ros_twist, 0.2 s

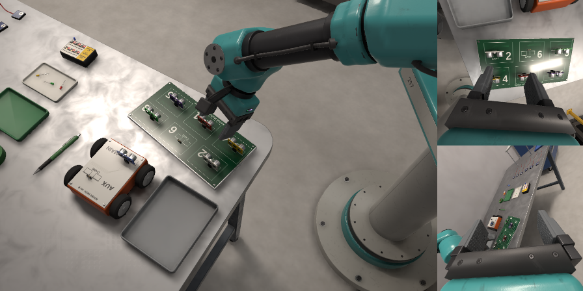R 548 -321 280, 98 5 -20, -7 -83 -56, 94. L 680 5 118, 40 15 -90, 52 -85 9, 60. Camera 706 460 783, -3 -51 -86, -100 6 0

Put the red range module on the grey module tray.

right_twist: {linear: {x: 0.000, y: 0.000, z: 0.000}, angular: {x: 0.00, y: 0.00, z: 0.00}}
right_gripper: {position: 0.094}
left_twist: {linear: {x: 0.102, y: -0.145, z: -0.103}, angular: {x: 0.28, y: 0.08, z: 0.60}}
left_gripper: {position: 0.060}
